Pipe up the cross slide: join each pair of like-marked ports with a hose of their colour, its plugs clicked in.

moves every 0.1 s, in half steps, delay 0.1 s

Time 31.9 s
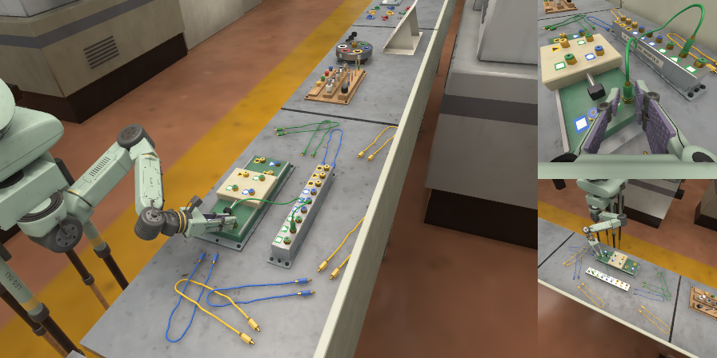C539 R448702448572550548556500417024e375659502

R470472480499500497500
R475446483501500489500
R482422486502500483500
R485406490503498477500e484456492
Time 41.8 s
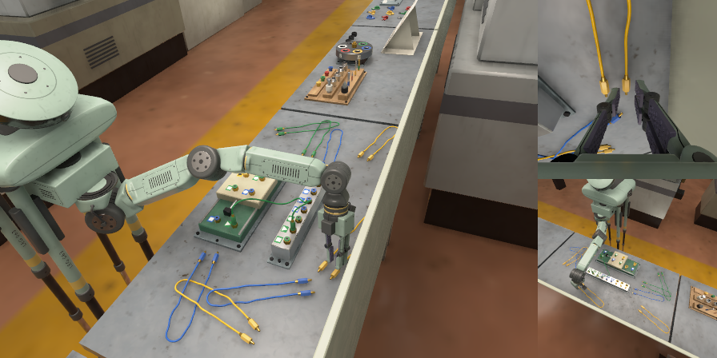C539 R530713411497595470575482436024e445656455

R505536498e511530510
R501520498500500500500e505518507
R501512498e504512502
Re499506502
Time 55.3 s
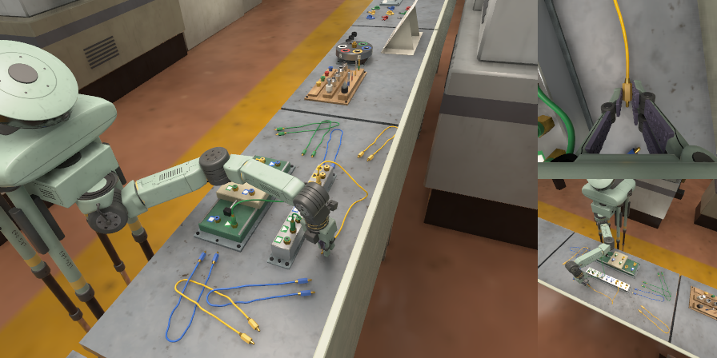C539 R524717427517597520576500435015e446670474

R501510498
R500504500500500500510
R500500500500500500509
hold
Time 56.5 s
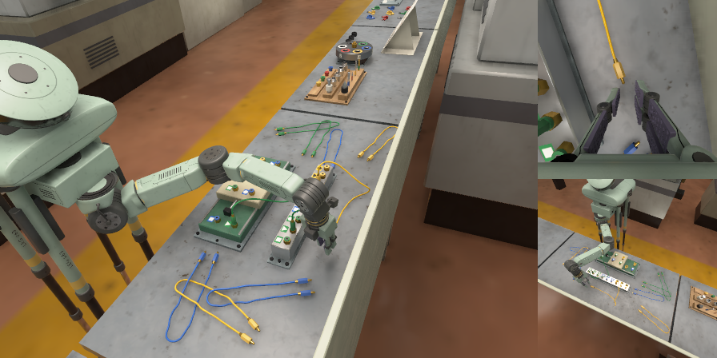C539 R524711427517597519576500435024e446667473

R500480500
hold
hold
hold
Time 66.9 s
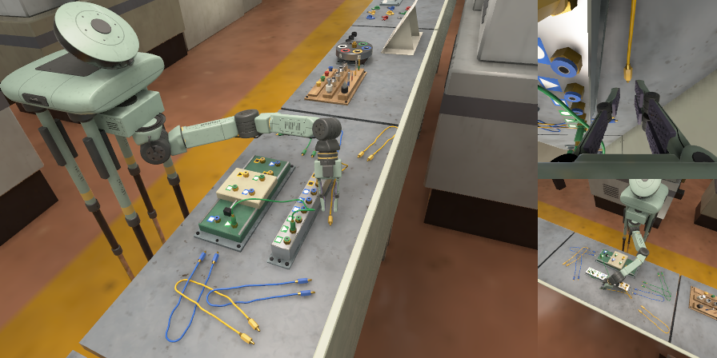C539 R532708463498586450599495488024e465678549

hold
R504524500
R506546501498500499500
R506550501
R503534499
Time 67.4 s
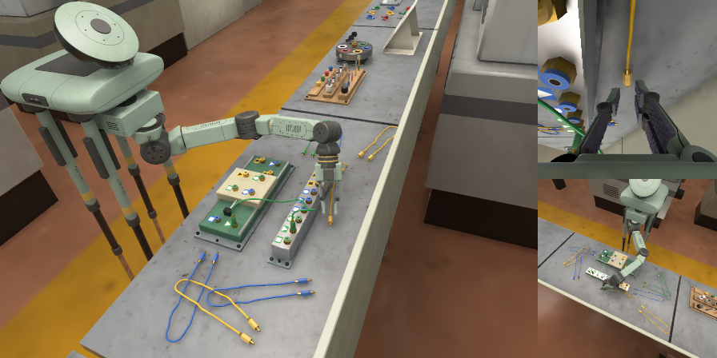C539 R532714463499586449599495488024e465682550

R501520498
R500512500
hold
hold
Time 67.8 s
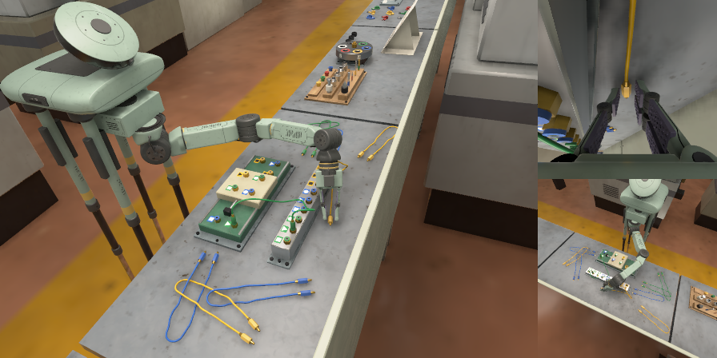C539 R533718463499586449599495488024e465683550

R500502500500500500476
hold
hold
hold
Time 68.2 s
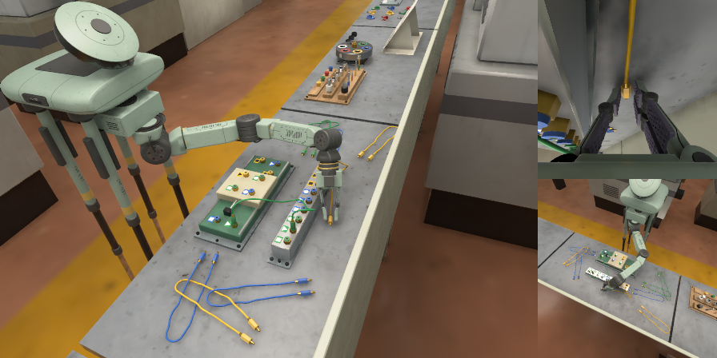C539 R533718463499586449599494488018e465683550

hold
hold
hold
hold
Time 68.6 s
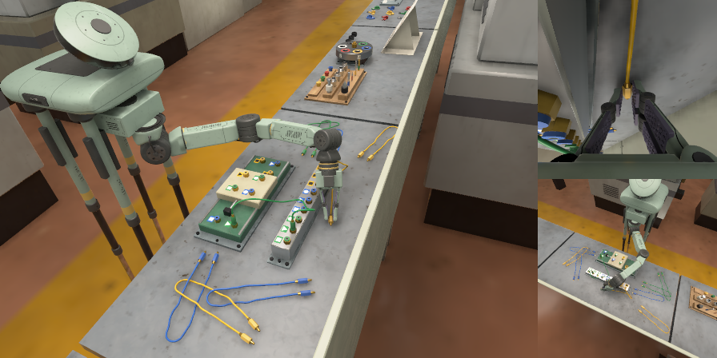C539 R533718463499586449599494488015e465683551

hold
hold
R499476502
R498448504500502500500
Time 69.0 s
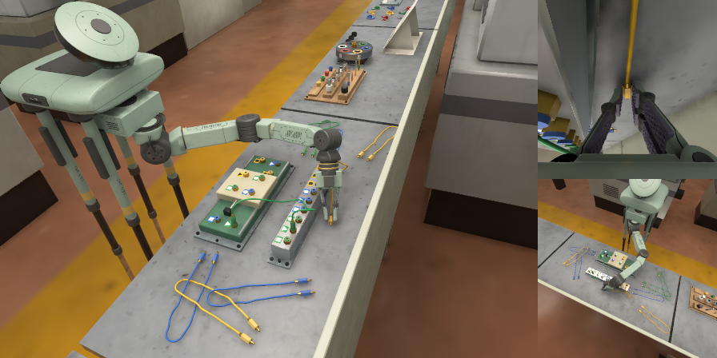C539 R533718463499586449599494488014e465683551

R495424504498508495500
R495412506497518489500
R493410510496526487500
R490406511493532483500
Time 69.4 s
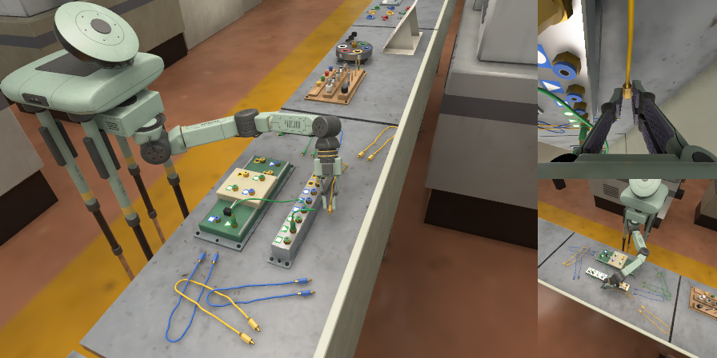C539 R532704464499586448598490482014e465676550

R488404514492534480500
R489404517493532478500
R485402519493532478500
R482400522493534478500
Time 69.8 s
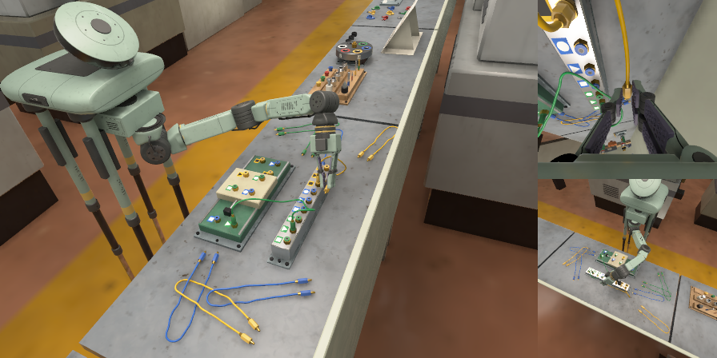C539 R530684467498583444589476461014e464668550

R482400527493532478500
R479404527492532480500e490466497
R478408529492532480500
R477412531491532478500
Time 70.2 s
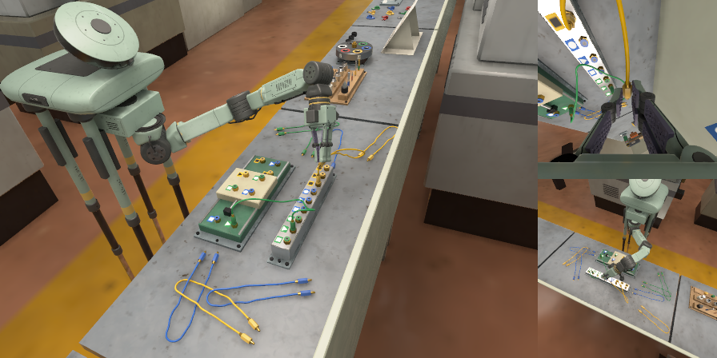C539 R525660473497580440569458441014e461657550

R473416535492530476500
R471424539492530476500
R469430542492530476500
R468440544491530478500
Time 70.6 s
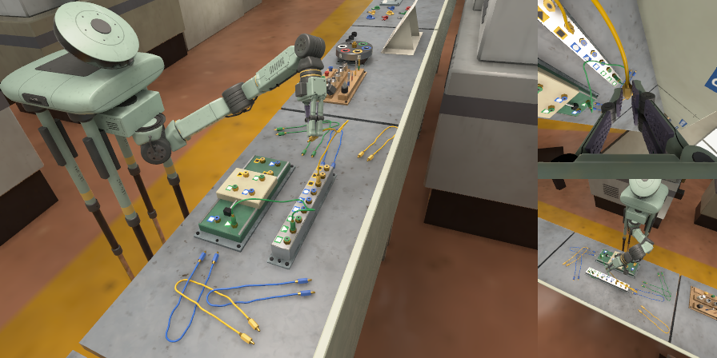C539 R519643481497577436545444431014e458651554

R464448547492530476500
R463456549494530477500
R462464552492530476500
R462474552492530476500
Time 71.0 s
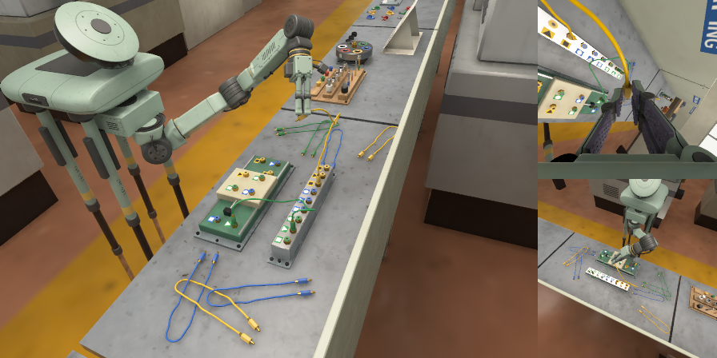C539 R512633490497574433522435427014e455649560

R462482555492530476500
R461486554492528476500
R460496556491528473500e480522560
R460504556491528473500e472524567
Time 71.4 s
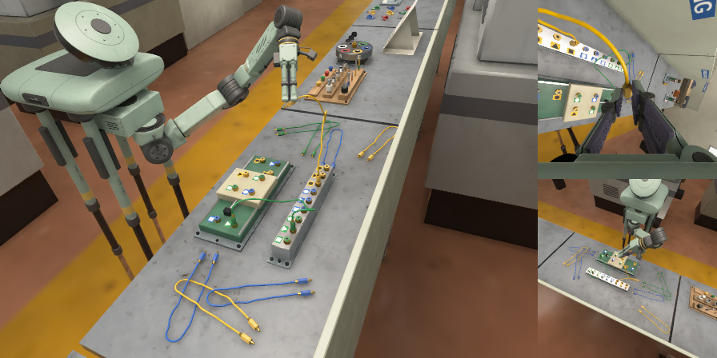C539 R504628501496571430494430429014e453652570

R460510556491528473500e469522568
R461516554491528473500e461522570
R464524551493528474500e462526564
R465532550493528474500e472542553
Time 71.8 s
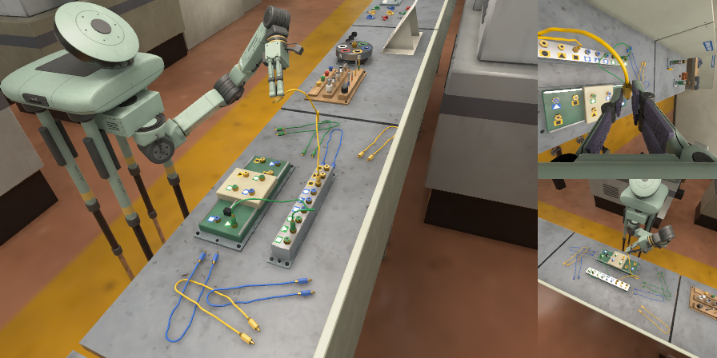C539 R494631515495567426461430440014e444659589

R467538546491526473500e474554550
R469544547491526473500e466552552
R471548543491526473500e470556545
R473554540492526471500
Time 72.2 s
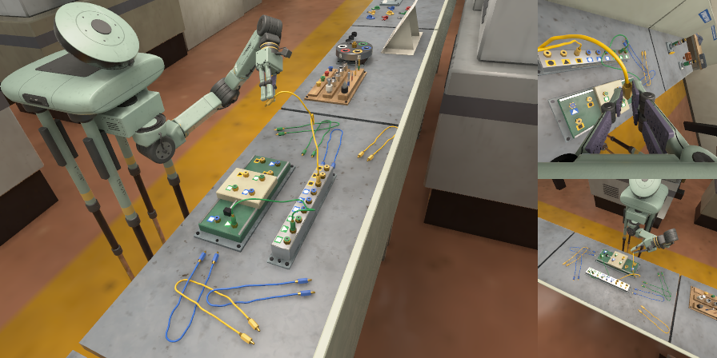C539 R488638524495564423440436452014e439667597

R475560534492524471500
R478564534492524471500e475572527
R479568532491524470500
R481570528492524471500e468570522
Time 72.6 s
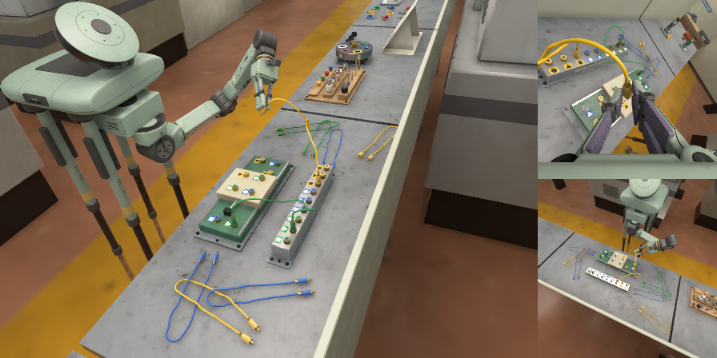C539 R483651531494560420420449468014e433683605

R484572523493524469500e469572516
R485572519493524469500e468564513
R488572519492522469500e465564511
R489572517492522469500e469568504
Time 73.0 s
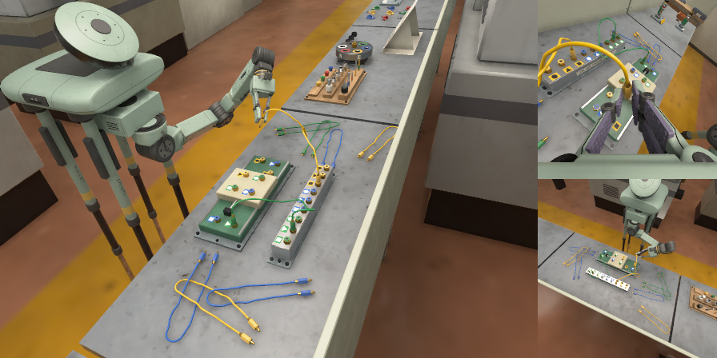C539 R479668537493556417405470488014e425702609

R491570513492522469500e480572492
R494568508492522469500e476562494
R495562506492520471500e468546501
R497560505494518472500e473548495
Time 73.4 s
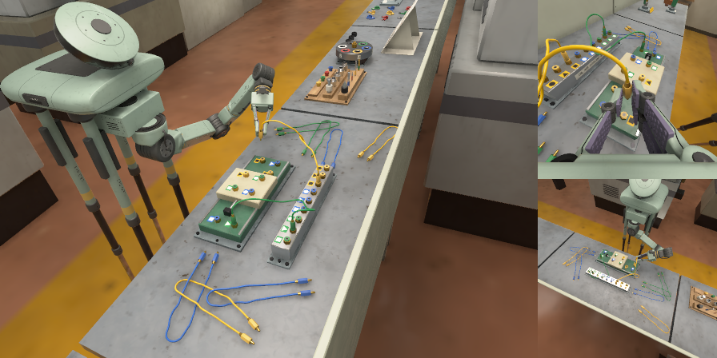C539 R477683540492551415400493505014e418716608

R497554501496510482500e484546487
R497548496e485538490
R498528499
R500508500
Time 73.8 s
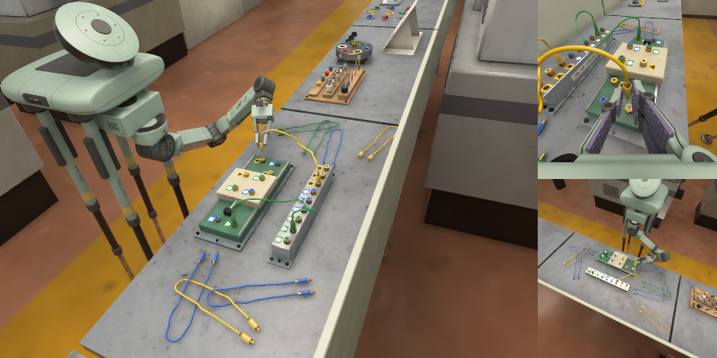C539 R476693540492550414401504511014e416723607

hold
hold
hold
hold
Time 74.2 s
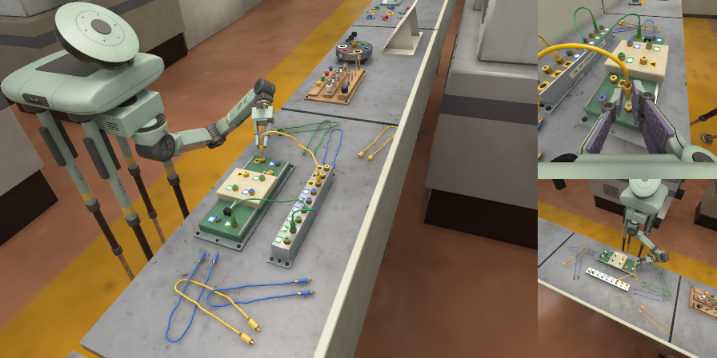C539 R476694540492550414401504511014e415724606

hold
hold
R498476499
R498454499501500503500
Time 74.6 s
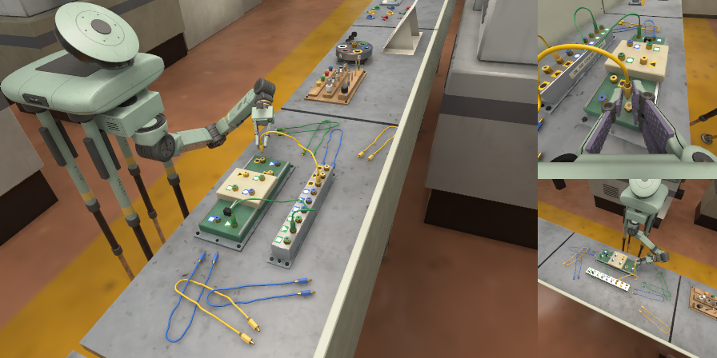C539 R476694540492550414401504511014e415724606

R498444499503500504500
R500444500
R501438503
R505440507499500502500
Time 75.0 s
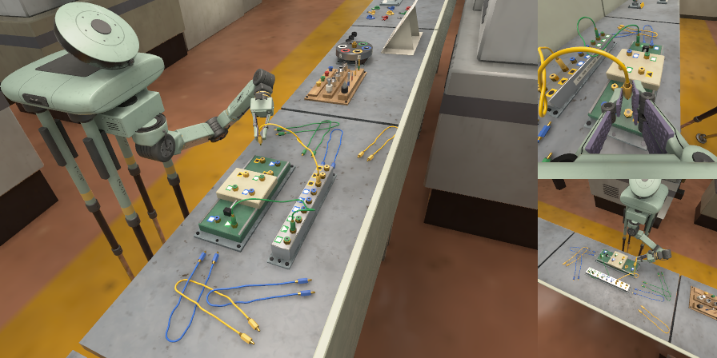C539 R476682540491551414401502511014e420713609

R518466523
R528502533e497474510
R524550528e475502514
R511584514
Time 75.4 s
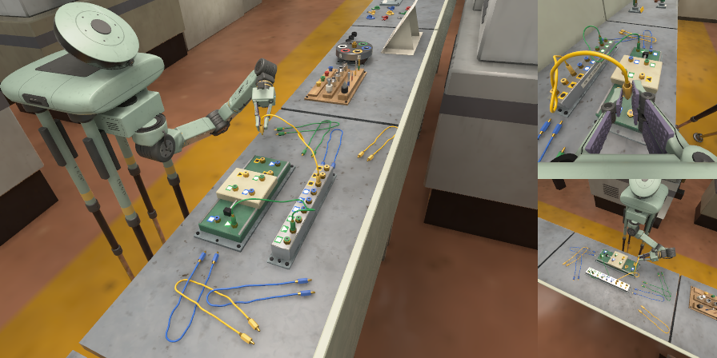C539 R479676544491551414401501512014e421708610

R501592503
R497576496
R497558496
R498544499
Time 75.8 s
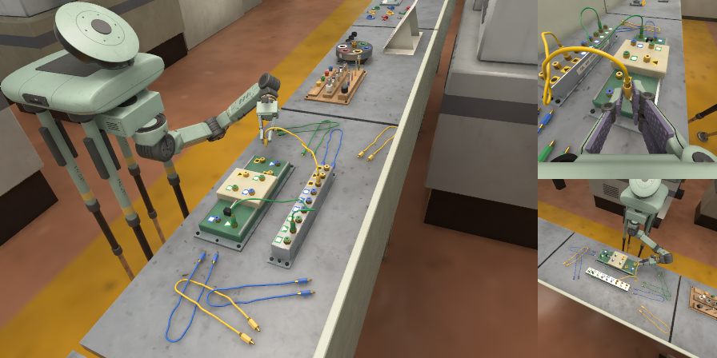C539 R481693545491550414401501511014e415718609

R497528496
R491516491
R484506483
R479502476
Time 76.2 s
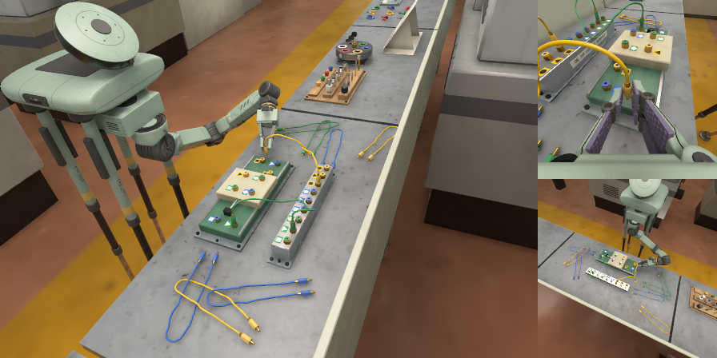C539 R480700544491551414401501511014e413723608

R482500477
R489500486
hold
R498502499
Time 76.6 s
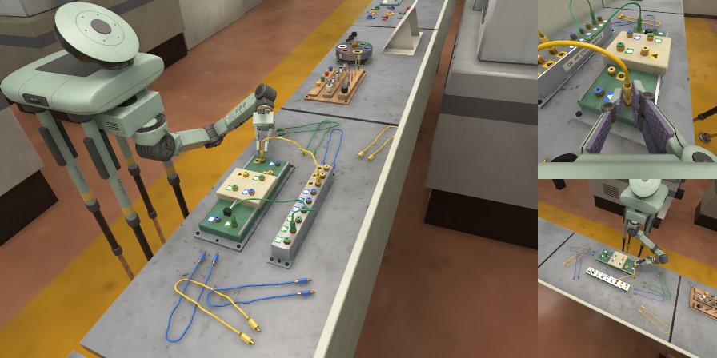C539 R476701540491551414401501511014e412725608

R500510500
R500518500
R500518500503500499500
R499520497504500500500
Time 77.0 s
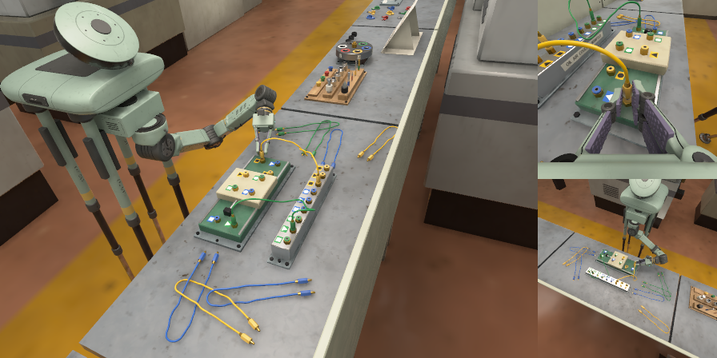C539 R476702540491550414401502511014e411726607

R499520497506500501500
R499524497508502502500
R499522497509502500500
R500524496
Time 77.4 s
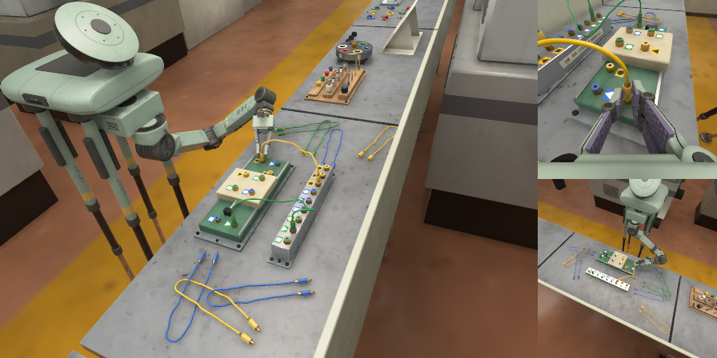C539 R476704540492551414401502511014e411727607

hold
R500524496
hold
hold
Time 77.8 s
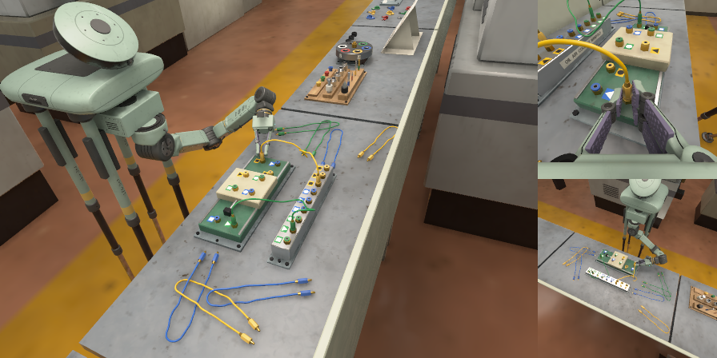C539 R476704540492552415401503511013e410727607

hold
hold
R508512484505498503500
R508512484505498503518
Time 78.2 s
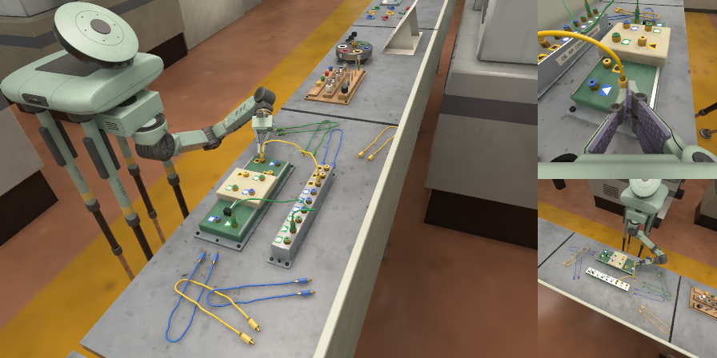C539 R475705541491553416401503513000e410727607

R505508491502498501500
R498502499500498500500
R494496503500500500500
R497494505
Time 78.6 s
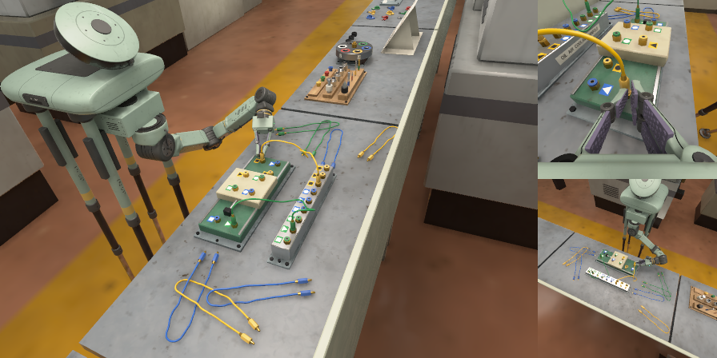C539 R475706541491553416401502512021e409727607

R501490512500500500500e492476516
R502484522e484462526
R502478530e488462523
R504472536
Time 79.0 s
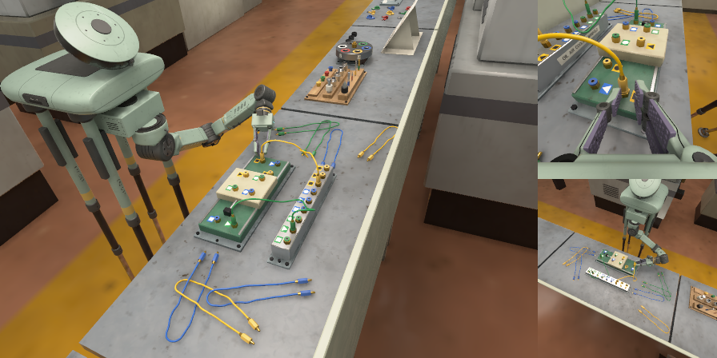C539 R475703544491553416401502512024e408723610

R504452531
R503426524
R502406522
R502398522
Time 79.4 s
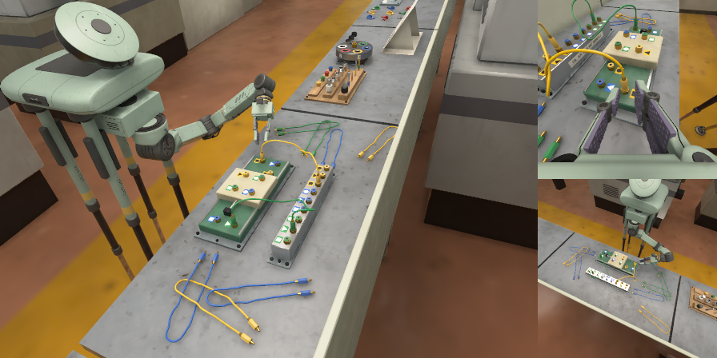C539 R475693551491553416401502512024e409714613

R502394522e521420511
R501396521e505402516
R501408519e498410512
R502422517e505432503
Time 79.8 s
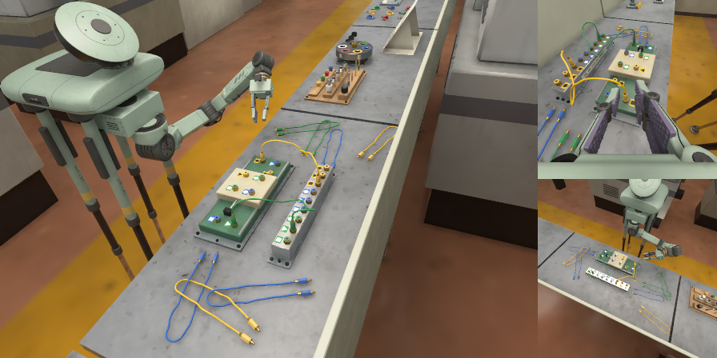C539 R476671555490553416401502513024e413696616

R503454508e507462499
R501482503e500486500
Re501502503
hold
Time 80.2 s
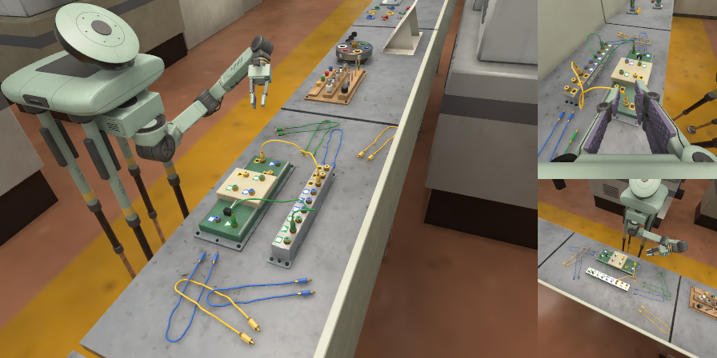C539 R476659558491553416401502512024e414686617

hold
hold
hold
B501501500
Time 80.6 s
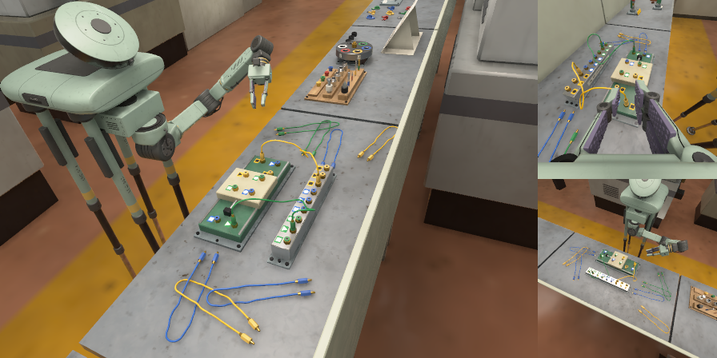C539 R476659558491553416401502512024e414686617

B506507500
B512515501
B519525501
B524531501
